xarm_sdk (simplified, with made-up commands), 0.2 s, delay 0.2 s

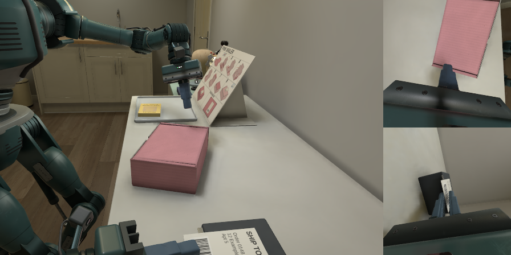R 631 -381 880, 83 54 -13, 13 5 99, 10. L 548 81 946, 24 -34 -91, -97 -1 -25, 0. Base. Camera 667 -641 1179, -13 91 -39, 99 16 3
right.set_servo_cartesian([630.9, -381.4, 879.7, 97.6, -1.6, 122.6])
right.set_gripper_position(80)
left.set_servo_cartesian([547.7, 81.0, 946.4, -164.4, -19.0, -94.8])
left.set_gripper_position(0)
base.move(0.0, 0.0, 0.0)

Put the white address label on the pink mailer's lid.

right.set_servo_cartesian([630.5, -382.4, 880.3, 97.7, -1.6, 122.5])
right.set_gripper_position(0)
left.set_servo_cartesian([547.5, 80.9, 946.6, -164.4, -19.1, -94.8])
left.set_gripper_position(6)
